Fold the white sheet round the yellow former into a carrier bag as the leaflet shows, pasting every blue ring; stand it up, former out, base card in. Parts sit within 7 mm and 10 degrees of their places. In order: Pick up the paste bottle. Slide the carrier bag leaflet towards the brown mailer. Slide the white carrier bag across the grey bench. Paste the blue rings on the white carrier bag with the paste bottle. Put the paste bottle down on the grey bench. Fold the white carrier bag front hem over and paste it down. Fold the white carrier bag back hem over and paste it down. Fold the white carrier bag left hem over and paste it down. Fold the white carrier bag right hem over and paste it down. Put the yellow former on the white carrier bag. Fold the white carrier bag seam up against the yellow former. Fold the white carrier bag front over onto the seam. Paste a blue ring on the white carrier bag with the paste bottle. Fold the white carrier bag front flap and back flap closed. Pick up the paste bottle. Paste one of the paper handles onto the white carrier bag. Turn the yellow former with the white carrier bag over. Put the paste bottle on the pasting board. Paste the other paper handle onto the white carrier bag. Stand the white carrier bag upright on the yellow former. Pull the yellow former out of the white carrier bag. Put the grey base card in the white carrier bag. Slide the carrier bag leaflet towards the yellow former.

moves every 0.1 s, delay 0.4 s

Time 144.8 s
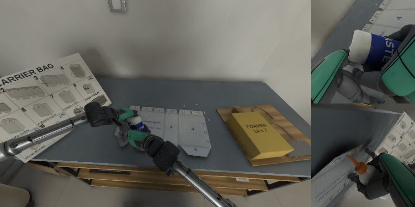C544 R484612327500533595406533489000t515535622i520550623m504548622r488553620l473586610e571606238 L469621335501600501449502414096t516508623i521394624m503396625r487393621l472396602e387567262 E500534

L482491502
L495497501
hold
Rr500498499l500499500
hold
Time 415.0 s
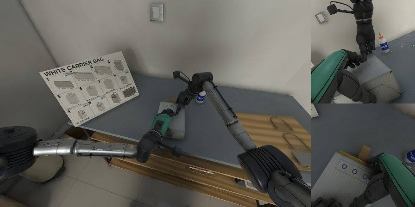C543 R529615367464588469514537592072t515488623i515606623m506544574r491540566l479539559e571584281 L520615339543577547482559421085t515503625i521403625m504403625r487403622l472403606e413569285 E500534

Rt501500500
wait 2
Ri501489503
Rt502500500
hold
Ri500488503
Rt502500499 Li500501500
Rt501498498
Rt501497498i500487503
Rt500497499i500485504
Rt499500502 Li500499500
hold
Rt500501501
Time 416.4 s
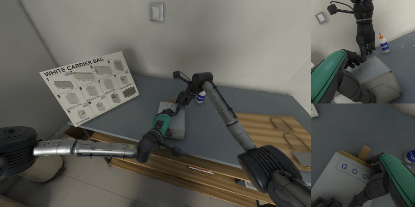C543 R529615367464588470514537592074t516486621i515606623m506544574r491540566l479539559e571584281 L520615339543576548482559421085t515503624i521404625m504403625r487403622l472403606e413569285 E500534

Rt500501501
hold
hold
Rt501501500 L500498502t499488501
hold
hold
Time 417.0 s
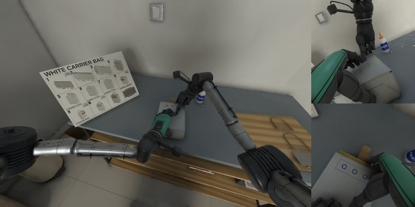C543 R529615367464588470514537592072t515488623i515606624m506544574r491540566l479539559e571584281 L520616339543577547482559421085t515503624i521403625m504403625r487403622l472403606e413569285 E500534

Ri501486503 Li501500500
hold
hold
hold
Rt501501501 Lt500487501
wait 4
Rt502501500
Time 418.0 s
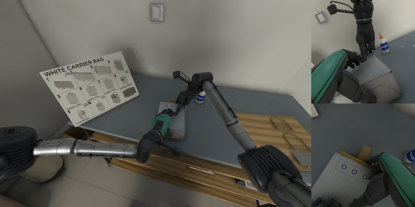C543 R529615367464588470514537592071t515488623i515605624m506544574r491540566l479539559e571584281 L520615339543577548482559421086t515504624i521403625m504403625r487403622l472403606e413569285 E500534

hold
Lt500486501i501501500
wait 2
Lt500486502
hold
Rt502502500
Rt502503500
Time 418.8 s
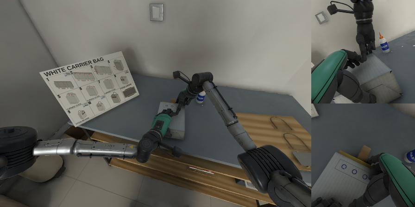C543 R529615367464588470514537592072t515487622i516605624m506544574r491540566l479539559e571584281 L520615339543577548482559421086t515503624i521403625m504403625r487403622l472403606e413569285 E500534

Rt502504501 Li500502501
Rt501501501 Li500501500
Rt499498500 Lt499486501i499500500
hold
Rt499498500
R498500498499500501500i500486503
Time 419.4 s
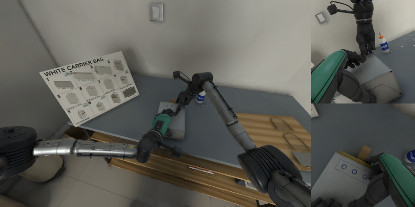C543 R529615367464588470514537592069t517491623i516605624m506544574r491540566l479539559e571584281 L520615339543577547482559421085t515503624i522404626m504403625r487403622l472403606e413569285 E500534

hold
hold
R499500497 Li500499500
Lt499487501
hold
hold
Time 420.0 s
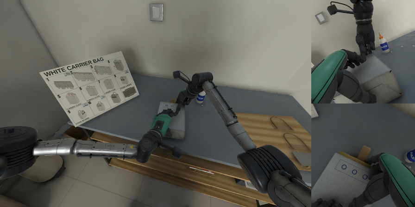C543 R529615367463588470514537592071t515489623i515605624m506544574r491540566l479539559e570584281 L520615339543577547482559421085t515503624i521403625m504403625r487403622l472403606e413569285 E500534

Rt500498499 Li501500500
Lt500487502
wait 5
Li499499499
Rt501499499
Lt499487501i499499500
Rt500500499
Rt501502500
Rt501504501 Lt499488501
Rt500501502
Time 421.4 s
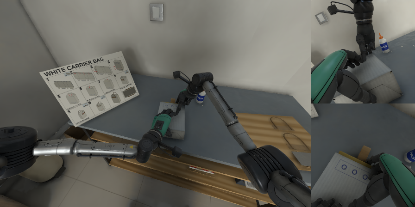C543 R529615367463588470514537592071t515488622i515604624m506544574r491540566l479539559e571585281 L520615339543577547482559421086t515503625i521403625m504403625r487403622l472403606e413569285 E500534

Rt499499501 Li500501500
Rt499498500
hold
Rt500499500
Lt499487501
hold
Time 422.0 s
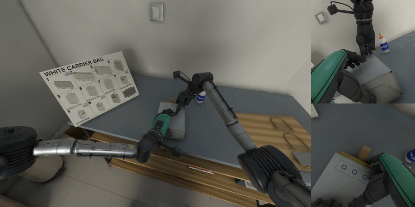C543 R529615367463588470514537592071t515489623i515604624m506544574r491540566l479539559e571585281 L520615339543577548482559421086t515504624i521404625m504403625r487403622l472403606e413569285 E500534

Li501500500
hold
Rt500499499 Lt500486502
Rt500498499 Li500499500
Rt500499500
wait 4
Li499500500
hold
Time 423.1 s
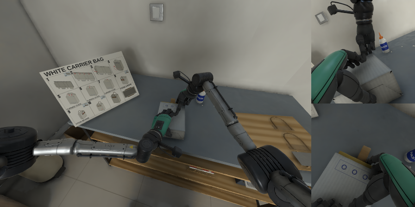C543 R529615367463588470514537592071t515489623i515604624m506544574r491540566l479539559e571585281 L520615339543577547482559421086t515504625i521403625m504403625r487403622l472403606e413569285 E500534

Rt501498499
hold
Rt500498499 Lt499487501
hold
Li501500500
hold
hold
Rt501500499
hold
Rt501501500
Rt500500501
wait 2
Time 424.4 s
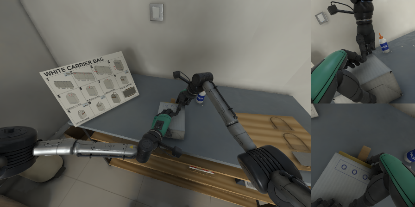C543 R529615367463588470514537592071t515488622i515604624m506544574r491540566l479539559e571585281 L520615339543576548482559421086t515504624i521403625m504403625r487403622l472403606e413569285 E500534

Rt500499500
hold
Lt500486502
hold
hold
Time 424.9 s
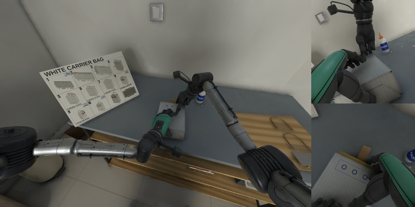C543 R529615367463588470514537592071t515489623i515604624m506544574r491540566l479539559e571585281 L520615339543577548482559421086t515504625i521403625m504403625r487403622l472403606e413569285 E500534

Ri501487503 Li499500500
hold
Rt500498499
hold
Lt499487501
Li500499500
R499500499 L500499504
R499500501 L500499506
R500499505 L501499510
R501499511 L502498516e506495505
R501500515t500499499i500487503 L503498521i501500499e508494507
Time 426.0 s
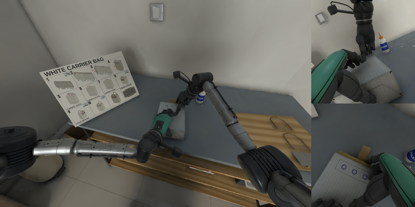C543 R529615367463588470514538592071t515488623i516604624m506544574r491540566l479539559e571584281 L520615340543577548482559421085t515503624i521403626m504403625r487403622l472403606e413569285 E500534

R501500517 L503499523
R501500517t500500499 L502499522
R501500517t500501501 L502498522
R501500513 L502498519t499488501i500500501
R501500508t500500501i499486503 L501498513
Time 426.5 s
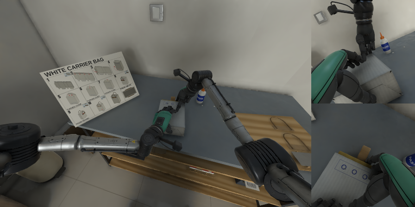C543 R531615375463588469514538591071t515488622i516605624m506544574r491540566l479539559e568580285 L521616347543577547482559421085t515503624i521403625m504403625r487403622l472403606e416568288 E500534

R500500503 L500498508
Li499500500
Lt499487501
Rt501498499
Ri501487503
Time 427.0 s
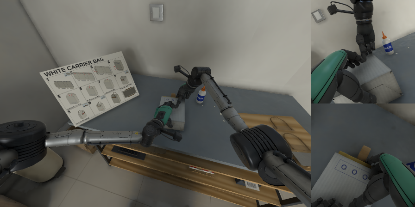C543 R532615381463588469514538592070t515489623i515604624m506544574r491540566l479539559e565574290 L522616353543577547482559421086t515504624i522403626m504403625r487403622l472403606e418567289 E500534

hold
Rt502498500 Lt499486502
hold
R499500501t501498499 L499499500
R500500508t500498499 L498499494
R500495512t499499500i501488503 L496493490i501500500e493496499
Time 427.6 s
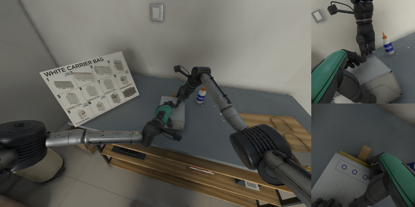C543 R532615381463588470514538592071t515488623i515604624m506544574r491540566l479539559e565574290 L522616353543577547482559421086t515504624i521403626m504403625r487403622l472403606e418568289 E500534

R500483508t499501500 L492480489t500491501e487488500
R500473502t499501501 L490474491t500497500e485485500
R500469500 L493483495t501507499
R500474500i500503500 L498495498t501511499
R500486500i500511498 Lt501510499
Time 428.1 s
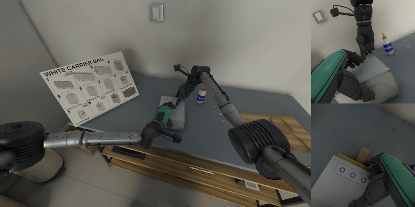C543 R532613384463587469513539591067t516487623i515593626m506544574r491540566l479539559e562568293 L520612350543576548482560422074t514492626i521403626m504403625r487403622l472403606e415566288 E500534

Ri499512497
R500499500
Ri500504499
Ri500503499
hold
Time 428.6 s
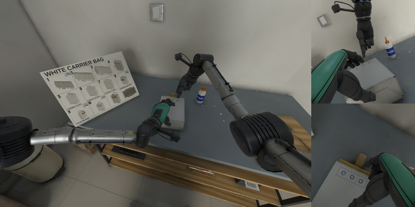C543 R532603384463588469514538591070t515488623i516602625m506544574r491540566l479539559e563566294 L519608348543576548482560422084t515502625i521403626m504403625r487403621l472403606e412563288 E500534

hold
Ri501500500m500500502
Ri502500500m499501517r500497508l500499503
Ri504500500m498520539r498506534l501499520
Ri505500500m498545545r496537552l498518543
Rm499554530r496563542l493553542
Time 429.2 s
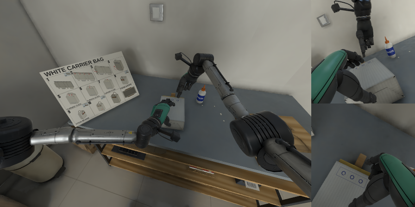C543 R532603384463588469514538591072t515488623i515606624m506544574r491540566l479539559e563566294 L519608348543576548482560422085t515503625i521403626m504403625r487403621l472403606e412563288 E500534

Rm500541510r497557518l491562520
Rm500522500r501527501l495540500
Rr501511498l500515495
Rl501508496
Rr501504500
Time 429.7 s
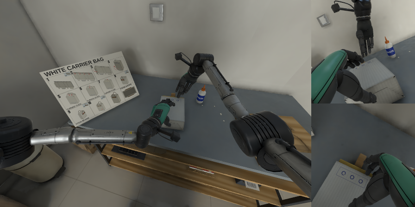C543 R532603384463587469514538591096t515488623i521605624m504592626r486587623l474574610e563566294 L519608348543576548482560422085t515503625i521403626m504403625r487403621l472403606e413563288 E500534

hold
Rt500503501i500499501m500499500r500499500l500499500
R508498496504503502500t500511502i500489502m500493501r500493500l500495503 L490498502496499503500
R520496488509508506500t500516501i500484501m500487500r500488500l500491504 L475495505491497507500
R530496482513512508500m500488500r500488500l500495502 L464493506488496510500e480470499
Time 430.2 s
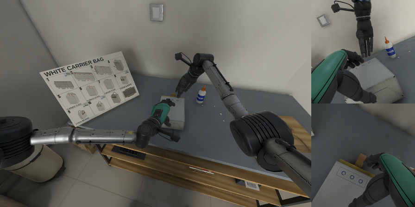C543 R532603384463588469514538591096t515488623i521605624m504607625r488607622l472603603e563566294 L519608348543576548482560422085t515503625i521403626m504403625r487403621l472403606e413563288 E500534

R536496479516515511500t500503500i500498500m500490500r500490500l500498501 L458493506485496512500e478463498
R540496479519517513500t500502500i500499500r500495500l500497502 L451492508482495513500e479459496
R542501484520518513500t500501500 L447492509480495514500e482459495
R542505492520518513500 L446491510480495515500e485462494
R542513501520518514500 L446493510480495515500e489468494
